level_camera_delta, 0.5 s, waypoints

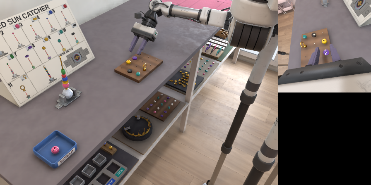R -3 636 1038, -43 67 -60, -81 1 59, 34. Camera 696, 2 65 76, 100 -3 0

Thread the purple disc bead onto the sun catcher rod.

R499518499
